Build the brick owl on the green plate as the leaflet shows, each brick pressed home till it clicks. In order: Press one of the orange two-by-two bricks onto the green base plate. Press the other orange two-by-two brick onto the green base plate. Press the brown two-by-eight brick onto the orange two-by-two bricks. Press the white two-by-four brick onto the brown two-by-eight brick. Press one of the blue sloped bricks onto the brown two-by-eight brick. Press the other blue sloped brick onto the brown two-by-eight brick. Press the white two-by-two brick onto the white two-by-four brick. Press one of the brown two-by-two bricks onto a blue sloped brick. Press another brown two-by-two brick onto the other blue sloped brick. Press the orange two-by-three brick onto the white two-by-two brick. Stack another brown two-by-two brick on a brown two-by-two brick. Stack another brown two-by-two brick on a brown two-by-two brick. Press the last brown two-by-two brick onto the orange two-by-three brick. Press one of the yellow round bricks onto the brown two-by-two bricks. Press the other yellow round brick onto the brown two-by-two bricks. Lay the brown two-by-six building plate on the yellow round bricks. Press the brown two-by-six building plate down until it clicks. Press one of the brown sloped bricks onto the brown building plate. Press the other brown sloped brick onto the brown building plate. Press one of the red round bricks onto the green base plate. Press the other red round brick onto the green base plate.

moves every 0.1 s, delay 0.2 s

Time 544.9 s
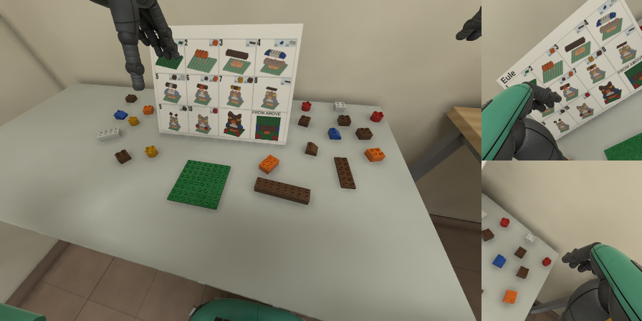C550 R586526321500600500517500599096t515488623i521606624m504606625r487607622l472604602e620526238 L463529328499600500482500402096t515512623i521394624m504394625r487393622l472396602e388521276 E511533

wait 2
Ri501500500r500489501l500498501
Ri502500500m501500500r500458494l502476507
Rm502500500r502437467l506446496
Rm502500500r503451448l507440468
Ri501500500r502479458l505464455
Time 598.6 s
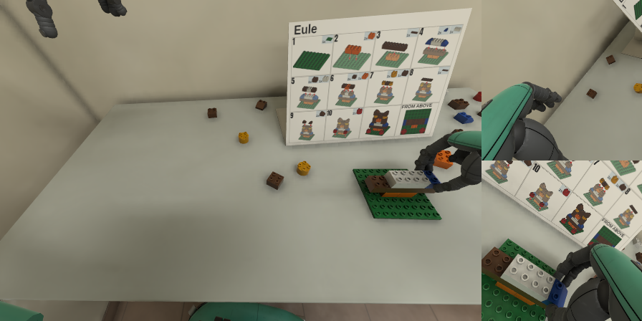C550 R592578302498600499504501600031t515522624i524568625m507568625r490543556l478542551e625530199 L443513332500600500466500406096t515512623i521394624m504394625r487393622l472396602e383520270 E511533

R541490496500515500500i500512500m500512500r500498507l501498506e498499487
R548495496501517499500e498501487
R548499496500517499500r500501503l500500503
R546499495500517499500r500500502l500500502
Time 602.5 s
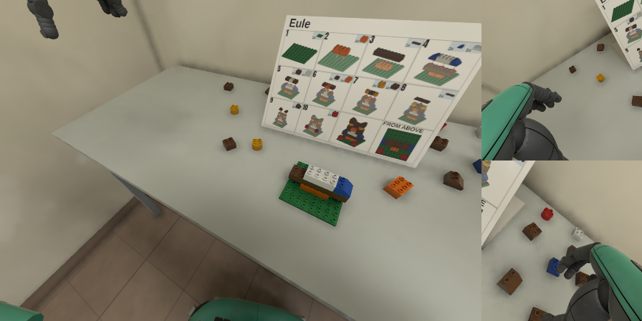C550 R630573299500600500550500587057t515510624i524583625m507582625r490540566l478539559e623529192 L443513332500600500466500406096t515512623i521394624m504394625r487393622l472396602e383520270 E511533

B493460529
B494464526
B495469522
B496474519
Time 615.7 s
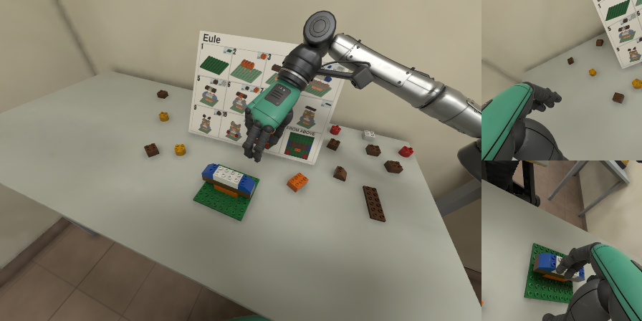C547 R519568324495600506428501430057t515511624i524582626m506583625r490539564l479539558e597536288 L412514307500600500498500400096t515512623i521394624m504394625r487393622l472396602e376521229 E491529

R556502511504519500500
R556503512503518500500
R556503513503518500500
R555502514504519500500
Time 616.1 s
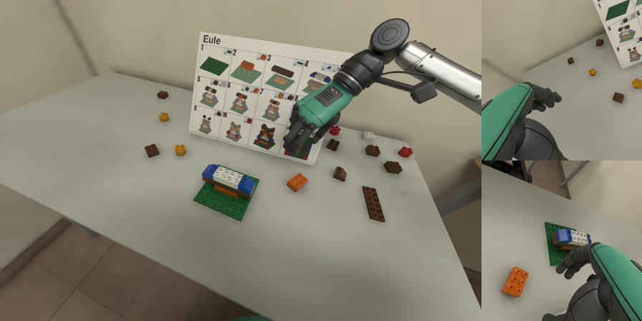C547 R543569330497599513412503453057t515510624i524582626m506583625r490540566l478539559e613536273 L412514307500600500498500400096t515512623i521394624m504394625r487393622l472396602e376521229 E491529

R555502514504519499500
R554502516504519498500
R552501520504519498500
R550500524504519498500
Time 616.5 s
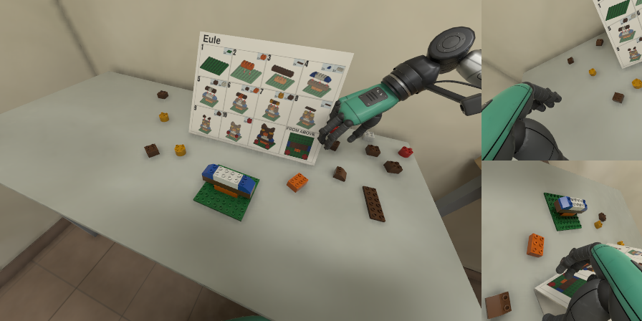C547 R567570336501598518402505479057t515510625i524582626m506583625r490540566l478539559e621535260 L412514307500600500498500400096t515512623i521394624m504394625r487393622l472396602e376521229 E491529

R547499529504519498500
R544499533504519498500
R540501538503517498500e492500518
R537506541503514498500e488500525
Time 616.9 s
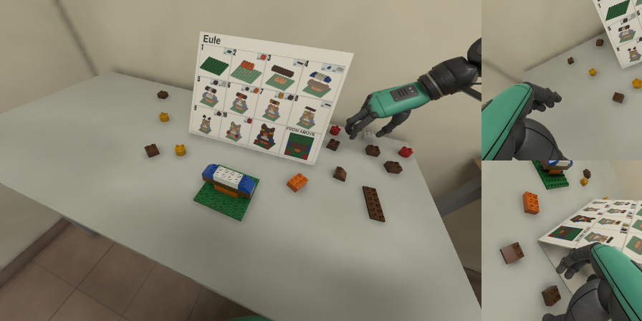C547 R587570345508597521400507504057t515510625i524582626m506583625r490540566l478539559e623534257 L412514307500600500498500400096t515512623i521394624m504394625r487393622l472396602e376521229 E491529

R534513540503511498500
R531521536502508498500
R525524529501504498500
R519523522501502498500
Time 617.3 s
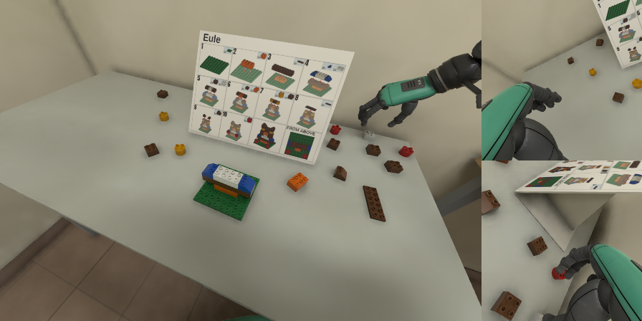C547 R606572363516596523405509530057t515510625i524582626m506583625r490540566l478539559e618534266 L412514307500600500498500400096t515512623i521394624m504394625r487393622l472396602e376521229 E491529

R512519514
R507514509
R503507504
R501502501
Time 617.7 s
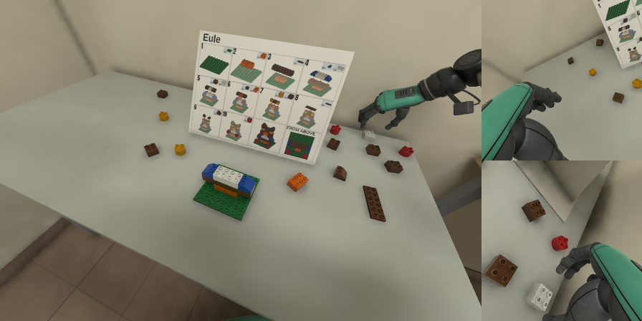C547 R615581372518596522407510534057t515510625i524582626m506583625r490540566l478539559e610537276 L412514307500600500498500400096t515512623i521394624m504394625r487393622l472396602e376521229 E491529

hold
hold
hold
hold
R500506500t500505500i500496500m500495500
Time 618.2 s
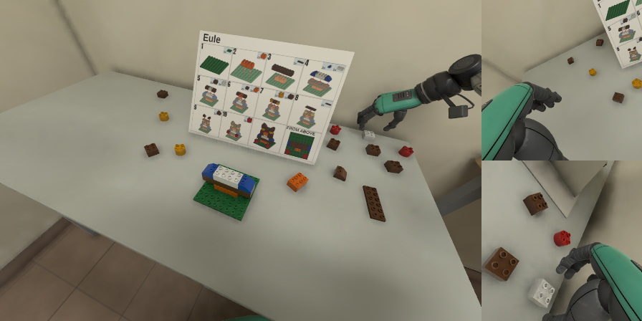C547 R616584373519595523407510534057t515510625i524582626m506583625r490540566l478539559e609537278 L412514307500600500498500400096t515512623i521394624m504394625r487393622l472396602e376521229 E491529

R501512500500501501500
R501515500t500505500i500495500m500495500
R500513500500501500500t500504500i500495500m500495500
R500511499t500504500i500494500m500495500
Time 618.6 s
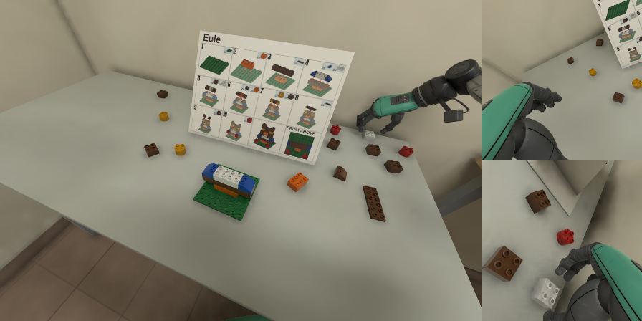C547 R616587373518596523407509535049t515515625i524579626m506578625r490540566l478539559e609538278 L412514307500600500498500400096t515512623i521394624m504394625r487393622l472396602e376521229 E491529

R500507499t500504500i500494500m500495500
R500504500t500504500i500494500m500495500
R500502500t500504500i500494500m500495500
Rt500505500i500494500m500495500
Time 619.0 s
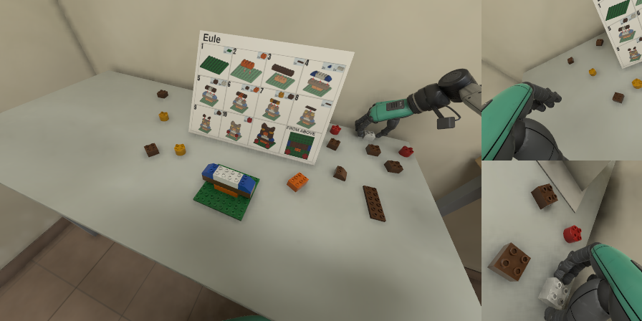C547 R616591373519596523407510535038t515519625i524571626m506572625r490540566l478539559e609540277 L412514307500600500498500400096t515512623i521394624m504394625r487393622l472396602e376521229 E491529

Rt500505500i500494500m500495500
Rt500501500i500498500m500495500
Rt501508499i500495499m500497499
R499494499t502523494i499488496m500491496r500500498l501501498
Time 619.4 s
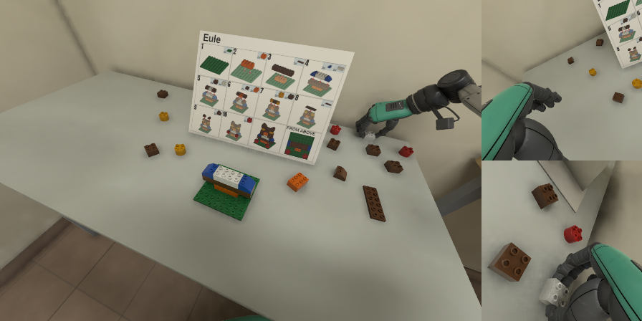C547 R616592373519596523407510535029t515522625i524566626m506567626r490540566l478539559e609540278 L412514307500600500498500400096t515512623i521394624m504394625r487393622l472396602e376521229 E491529

R498487497500501500500t504536487i498482494m499485493r500500497
R493480493500504500500t504539484i497480492m499483492r500500497l501500497
R488477486500508500500t504539484i496479492m499482492r500500497l500500498
R482475477500512500500m499481492r500500497l500500498
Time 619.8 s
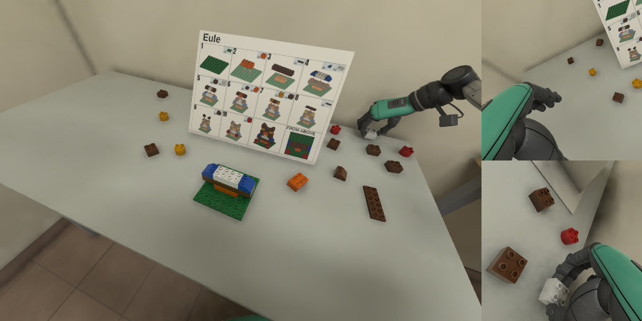C547 R616588372519596522407510537026t515524624i525565626m506566625r490540564l479540557e610539276 L412514307500600500498500400096t515512623i521394624m504394625r487393622l472396602e376521229 E491529

R477476468500515500500t505538484r500500497l500500498
R471477462500517501500r500500497l500501498
R466479460500518501500
R463481460500519501500i498478492r500501497l500501498
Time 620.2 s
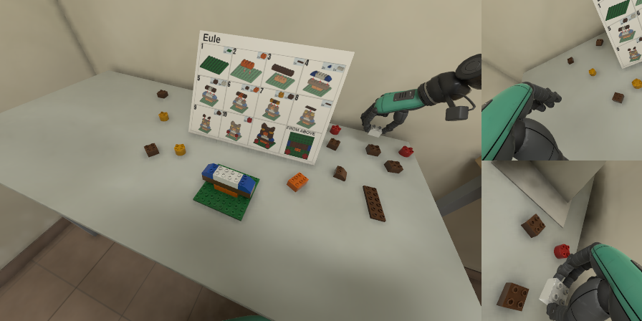C547 R608578362524595518416511554025t515525624i523565626m505565625r490540560l479540555e620536262 L412514307500600500498500400096t515512623i521394624m504394625r487393622l472396602e376521229 E491529

R460484462500519501500
R456486465499519501500
R453489468499519501500t504538484r499501499l500501498
R451491472500519501500
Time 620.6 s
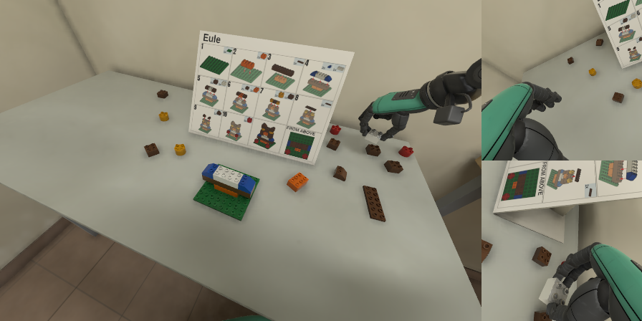C547 R592571345528595512434510575025t515525624i523565626m505565625r490541557l478541552e626531246 L412514307500600500498500400096t515512623i521394624m504394625r487393622l472396602e376521229 E491529

R449493475500519501500
R447495478499518501500r500502499
R446496481499518501500e486504541
R445497484499518501500e479501549
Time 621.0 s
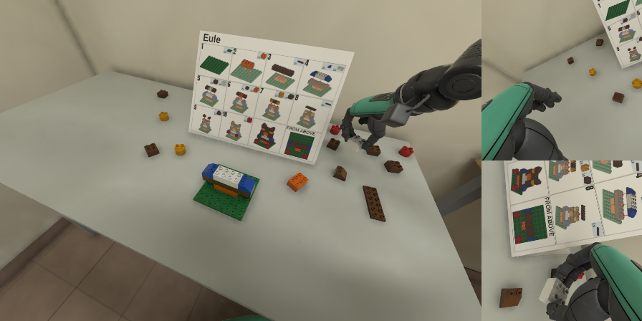C547 R571567332530595504457509590025t515525624i523565626m505565625r490542556l478542551e626531247 L412514307500600500498500400096t515512623i521394624m504394625r487393622l472396602e376521229 E491529

R445496485500517500500e472502554
R444497486500517500500e463504558
R444496487500517501500e454502557
R445496487499518501500e449494552
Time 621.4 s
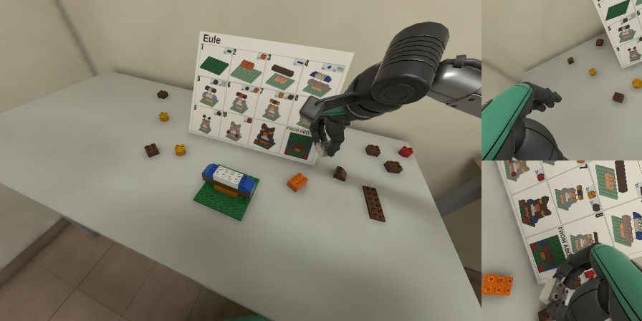C547 R548566325529596496481509598025t515525624i523565626m505565625r490543556l478542550e618533266 L412514307500600500498500400096t515512623i521394624m504394625r487393622l472396602e376521229 E491529

R445495487499518500500e445481545
R444495488499518500500e441472538
R445495489500519500500e439467529
R447501489500519500500e439470521
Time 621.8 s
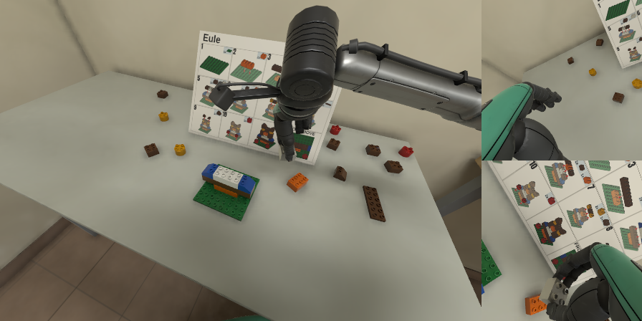C547 R524564319527596488508510599025t515525624i523565626m505565625r490543556l478542550e597530288 L412514307500600500498500400096t515512623i521394624m504394625r487393622l472396602e376521229 E491529

R450506491500517501500e442474513
R459514493500514501500e454478506
R470517496500510501500e464481501
R482518498500506501500e477487499
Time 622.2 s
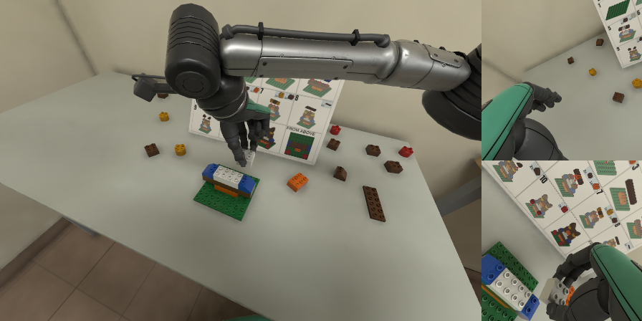C547 R505565315524595482531510595025t515525624i523565626m505565625r490543556l478542550e571517298 L412514307500600500498500400096t515512623i521394624m504394625r487393622l472396602e376521229 E491529

R490515499500503501500e487492499
R496508499e494495499
hold
hold
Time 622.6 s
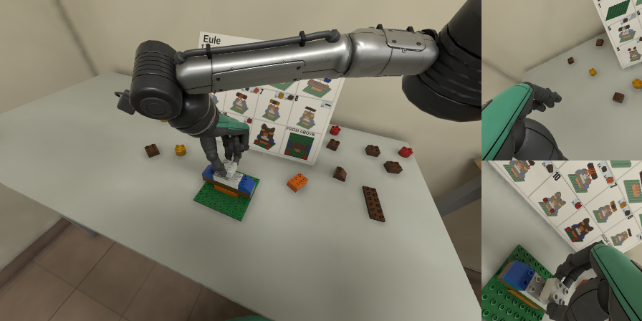C547 R495573314522595480541510591025t515525624i523565626m505565625r490543556l478542550e559511298 L412514307500600500498500400096t515512623i521394624m504394625r487393622l472396602e376521229 E491529

Rt503538484
hold
hold
R501503501501500499500
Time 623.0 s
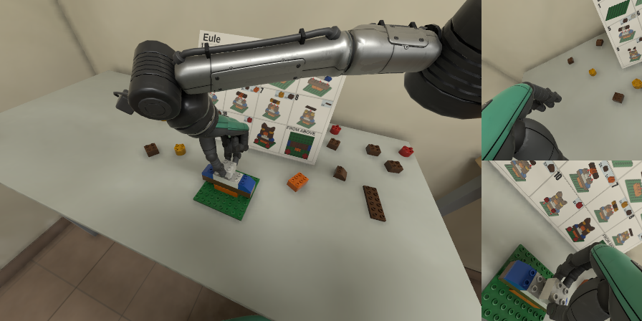C547 R495572314521596480541510591025t514525624i523565626m505565626r490543556l478542550e559510298 L412514307500600500498500400096t515512623i521394624m504394625r487393622l472396602e376521229 E491529

R502505501502501499500e496494498
R502505501502500499500e497493498
R501503500e497491497
R501504498e498494499
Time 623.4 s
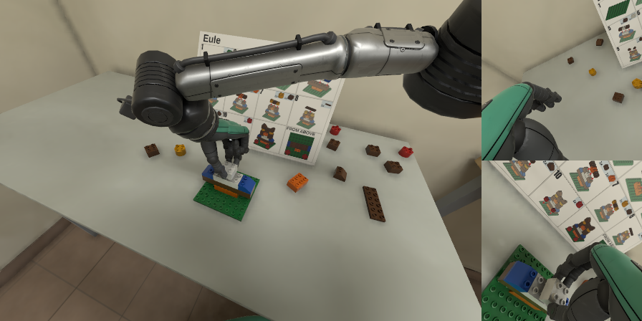C547 R496574314522596481542509591025t514525624i523565626m505566626r490543556l478542550e559510298 L412514307500600500498500400096t515512623i521394624m504394625r487393622l472396602e376521229 E491529

R500500498e499492497
R499501498e496492497
R497500500e495492497
R499500502
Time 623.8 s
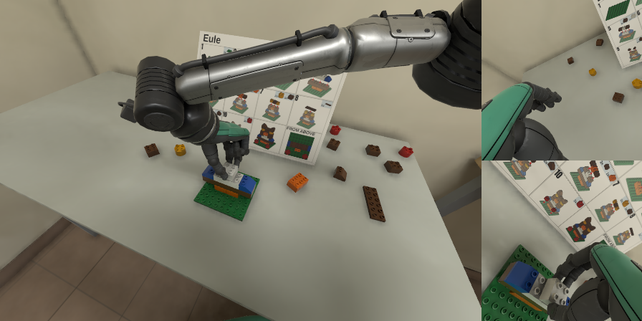C547 R496575314523596482541507591025t514525624i523565626m505566626r490543556l478542550e558507297 L412514307500600500498500400096t515512623i521394624m504394625r487393622l472396602e376521229 E491529

R502501503
R502505501
R501510499
hold
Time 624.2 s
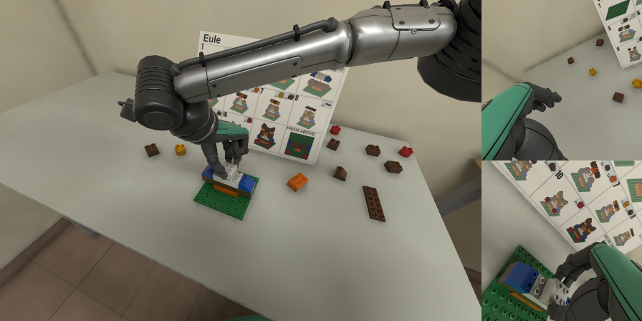C547 R496575315523596482541507591025t514525624i523565626m505565626r490543556l478542550e557505296 L412514307500600500498500400096t515512623i521394624m504394625r487393622l472396602e376521229 E491529

R501507499
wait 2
R501503498t504530490i498484495m500486494
R501500498t501511498i499494499m500495499
R501499499t500499500i500501500m500501500
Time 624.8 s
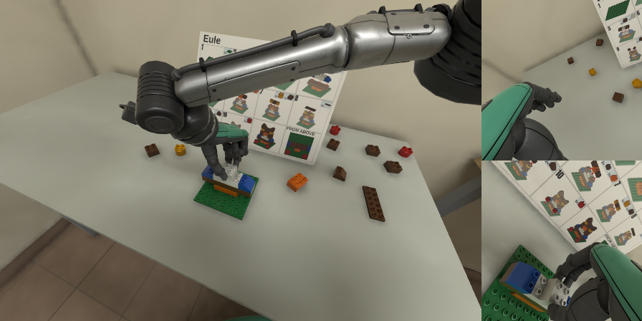C547 R495576315523596483541507591025t513525624i523565626m505565625r490543556l478542550e557506296 L412514307500600500498500400096t515512623i521394624m504394625r487393622l472396602e376521229 E491529

R501498499t500499500
R501491499t500499500i500502500m500501500e500488495
R503483500t500499500i500502500m500502500e501480491
R514478500501500501500t500496499i500506499m500505499r500499501l500499501e515481490
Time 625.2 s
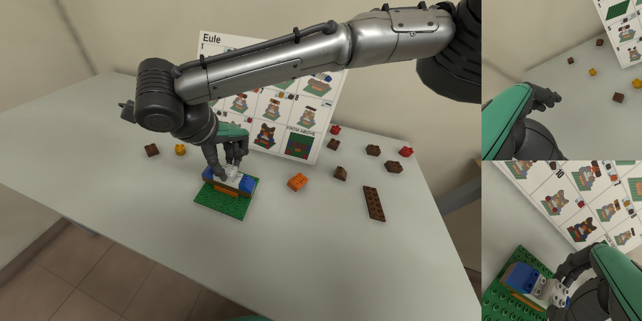C547 R496575314523596482541508591030t514522625i523567626m505567626r490543556l478542550e557505296 L412514307500600500498500400096t515512623i521394624m504394625r487393622l472396602e376521229 E491529

R528480500t501492499i500510499m500510499r500499502l501497503e531488491
R543487502502499502500t501489500i500514500m501514500r500498506l500499504e547494489
R553497503502498503500t501492500r500499504l500499503e556501486
R557504503502498503500t501496500m501505500r500499507l501499505e561507482
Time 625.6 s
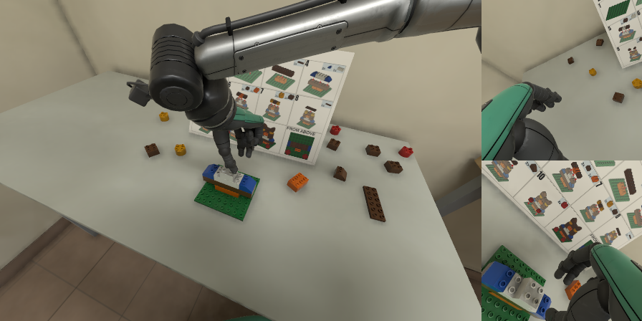C547 R504567315521596483541507591044t514516624i523575625m505575625r490542557l478540552e564498292 L412514307500600500498500400096t515512623i521394624m504394625r487393622l472396602e376521229 E491529

R557505504502499503500r500499505l501499504e560511477
R556507505502499502500r500499503l501500504
R556508507502498502500r500500502
R556508510502498502500t500501500r500500501
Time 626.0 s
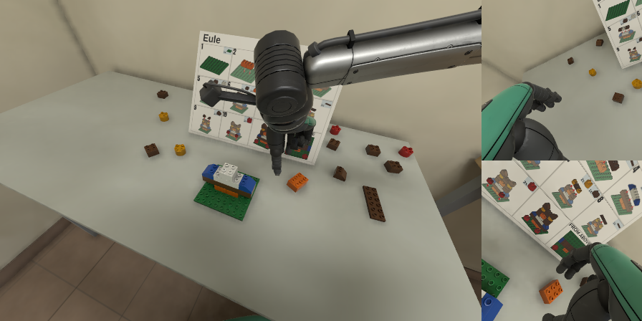C547 R528569317517598487538506592057t515510624i523583626m506582625r490540565l479539558e589500284 L412514307500600500498500400096t515512623i521394624m504394625r487393622l472396602e376521229 E491529

R556508512503498503500
R555507515503499503500
R554507517502499502500
R554508520502499502500
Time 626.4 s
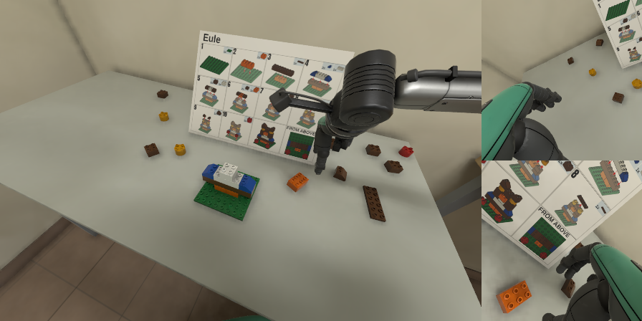C547 R548572321513599490535505593057t515511624i523583626m506582625r490540566l479539559e612513269 L412514307500600500498500400096t515512623i521394624m504394625r487393622l472396602e376521229 E491529

R553508521503498503500
R552508524503498503500
R550508526503498503500
R549508528503499502500
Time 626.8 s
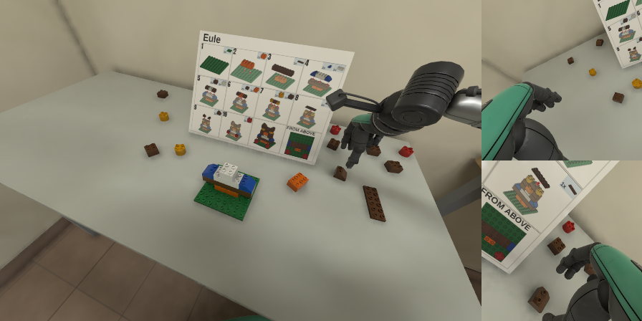C547 R574576330508599494532503595057t515511624i523583626m506582625r490540566l479539559e624527253 L412514307500600500498500400096t515512623i521394624m504394625r487393622l472396602e376521229 E491529

R548508529502499502500
R546507530502498503500
R543507530503498503500
R536506526503499502500
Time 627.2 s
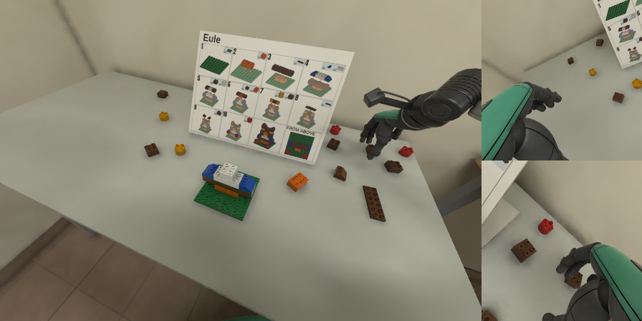C547 R592579341505600496531502595057t515511624i523583626m506582625r490540566l479539559e626533245 L412514307500600500498500400096t515512623i521394624m504394625r487393622l472396602e376521229 E491529

R529505522502499502500
R519506516
R511507510501500501500
R505504504
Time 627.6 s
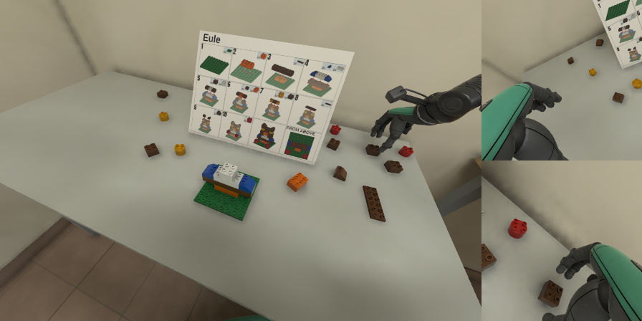C547 R609582353501600499528501596057t515511624i523583626m506582625r490540566l479539559e626532247 L412514307500600500498500400096t515512623i521394624m504394625r487393622l472396602e376521229 E491529

hold
hold
hold
hold
R500500500
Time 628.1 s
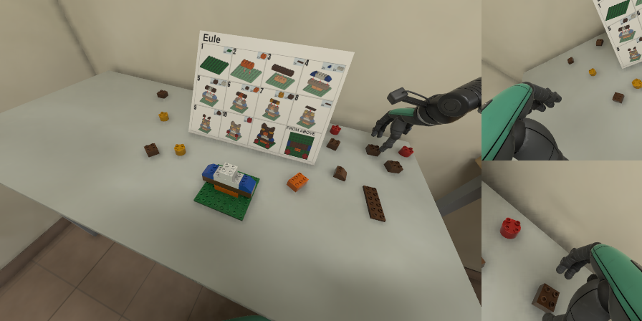C547 R611584355500600500528500596057t515511624i523583626m506582625r490540566l479539559e626532248 L412514307500600500498500400096t515512623i521394624m504394625r487393622l472396602e376521229 E491529

hold
R500501500
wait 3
R500505499t500505500i500496499m500495500
R500511499500499500500
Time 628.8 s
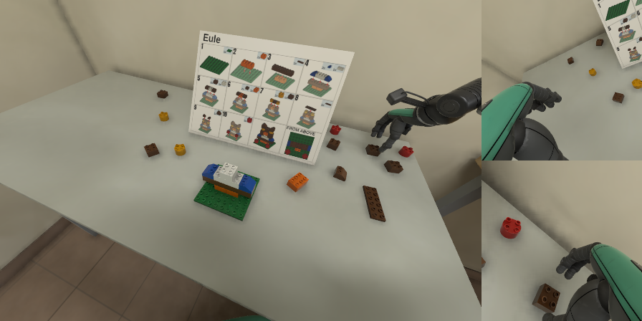C547 R611584355500600500528500596057t515511624i523583626m506582625r490540566l479539559e626532248 L412514307500600500498500400096t515512623i521394624m504394625r487393622l472396602e376521229 E491529

R501514499t500505500i500495500m500495500
R501513500t500504500i500496500m500495500
R500510500t500504500i500496500m500495500
R500506500t500504500i500495500m500495500
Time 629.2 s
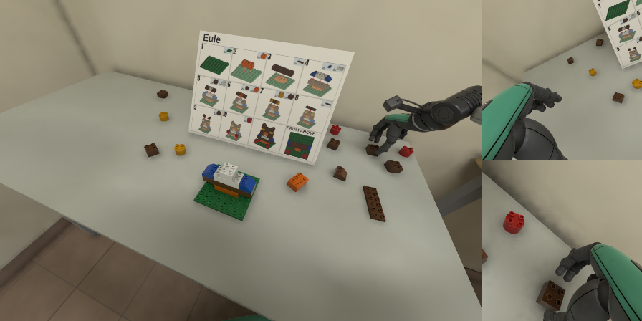C547 R612589355500600500527500596046t515516624i523578625m506577625r490540566l479539559e626532248 L412514307500600500498500400096t515512623i521394624m504394625r487393622l472396602e376521229 E491529

R500504500t500503500m500495500
Rt500503500i500496500m500495500
Rt500503500i500496500m500495500
Rt499503500i500496500m500495500
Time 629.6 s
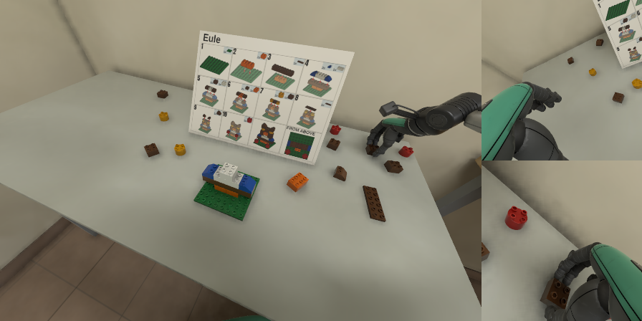C547 R611591355500600500527500596037t515520624i523573625m506571625r490540566l479539559e626532249 L412514307500600500498500400096t515512623i521394624m504394625r487393622l472396602e376521229 E491529

R500500499t499504500i500496500m500495500
R500499499t500499500i500496500m500501500
R500494499i500496500m500501500
R499487499i500496500
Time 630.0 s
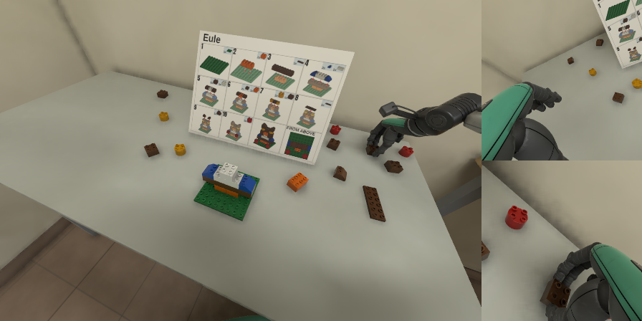C547 R611592355500600500527500596030t515522624i523568625m506566626r490540566l479539559e626532249 L412514307500600500498500400096t515512623i521394624m504394625r487393622l472396602e376521229 E491529

R493481494t501510498i500498499m500495498
R485479488t502525494i499492497m500489496r500500497l500500498
R476482480500501500500t503536487i498485494m499484493
R467485473500501500500t503536486i498482494m499482492r500500497l501500497
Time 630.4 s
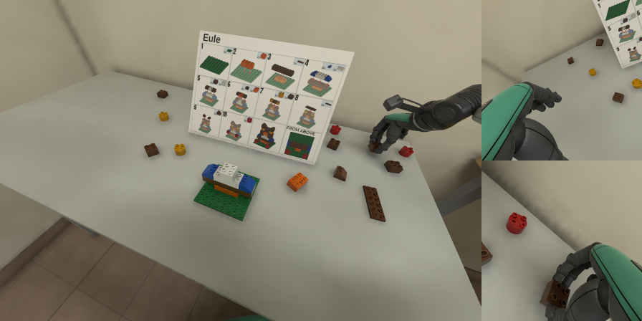C547 R609586353500600500527500596028t515523624i524566625m506566625r490540566l479539559e626533247 L412514307500600500498500400096t515512623i521394624m504394625r487393622l472396602e376521229 E491529

R461488468500502500500t504536486r500500497
R457490466r500500497l501501498
R455491467r500500497l500500498
R453491468499502500500r500500497l500500498
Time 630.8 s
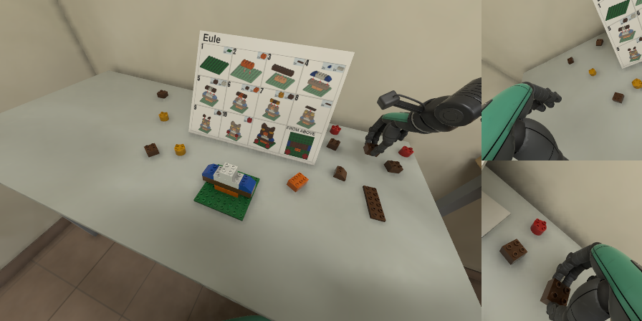C547 R595580341500600501530499596025t515525624i524565625m506566625r490540562l479539556e627535242 L412514307500600500498500400096t515512623i521394624m504394625r487393622l472396602e376521229 E491529

R452492470
R450492472499502501500m499482492r500501497l500501498
R449492474
R448491477499501500500e491481534
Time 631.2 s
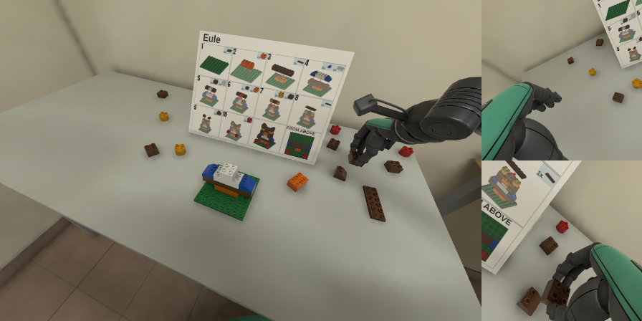C547 R575576328501600501532499595025t515525624i524565625m506565625r490540559l479540554e627534241 L412514307500600500498500400096t515512623i521394624m504394625r487393622l472396602e376521229 E491529

R447491479499501500500r499501499l500501499
R446491482499502501500
R445493484499502501500
R445492488r500502499l500501499e461455547 Le499500500
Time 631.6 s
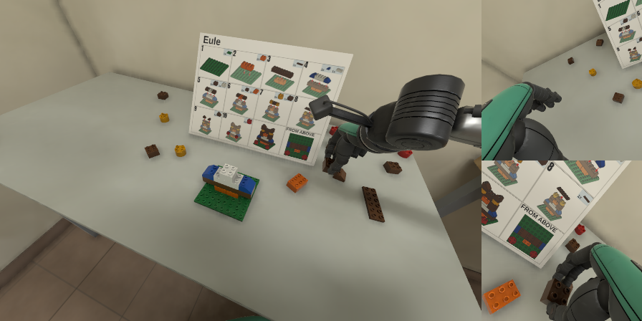C547 R553573318500600501534499594025t515525624i524565625m506565625r490541557l478541552e623528255 L412515308500600500498500400096t515512623i521394624m504394625r487393622l472396602e376521229 E491529

R445491490500501500500e452453544
R446489491500502500500e449462539
R445493492499502501500e446476536
R448492495
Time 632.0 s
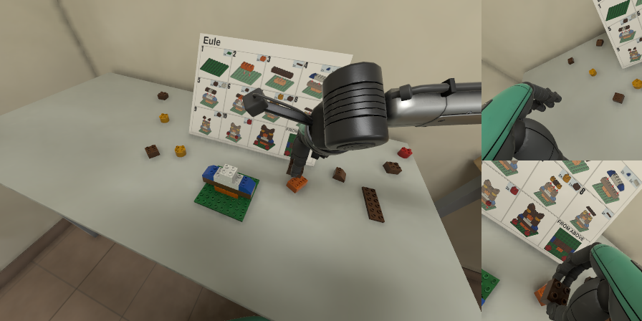C547 R530569313501600500536499593025t515525624i524565625m506565625r490543556l478542551e608511275 L412514307500600500498500400096t515512623i521394624m504394625r487393622l472396602e376521230 E491529

R455495495500501500500
R464497496
R476502498
R486506499
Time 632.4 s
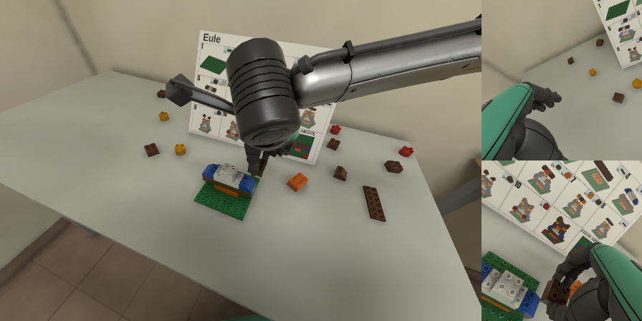C547 R511566311501600500539499592025t515525624i524565625m506565625r490543556l478542551e585503288 L412514307500600500498500400096t515512623i521394624m504394625r487393622l472396602e376521230 E491529

R494504500500500501500
hold
hold
R500500499
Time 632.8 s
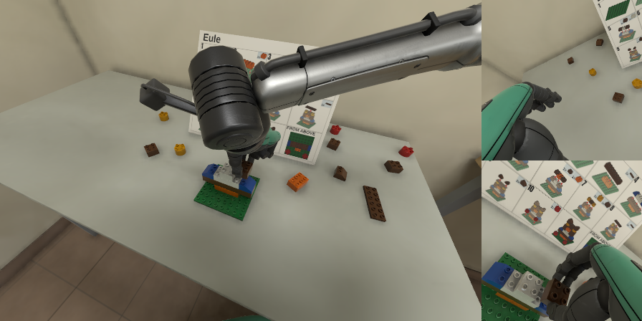C547 R504568310501600500539500592025t515525624i524565625m506565625r490543556l478542551e577503291 L412514307500600500498500400096t515512623i521394624m504394625r487393622l472396602e376521230 E491529

hold
R500501501500500499500
R501503502499499498500
R501506502499498497500
R500508501i497482493e496499501
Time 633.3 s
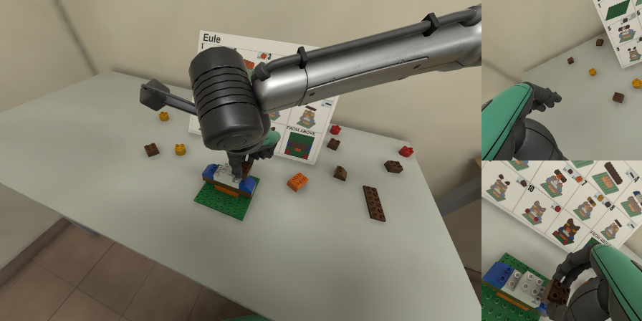C547 R504568310501600500539499592025t515525624i524565625m506565625r490543556l478542551e577503291 L412514307500600500498500400096t515512623i521394624m504394625r487393622l472396602e376521230 E491529

R499510500
R498510500
R498510500
R499507500
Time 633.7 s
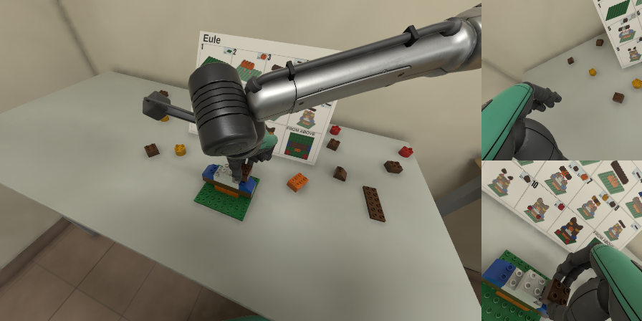C547 R504571311503600499537499593025t515525624i524565625m506565625r490543556l478542551e576503292 L412514307500600500498500400096t515512623i521394624m504394625r487393622l472396602e376521229 E491529

R500504501
R501502502
R501504501
R500509499
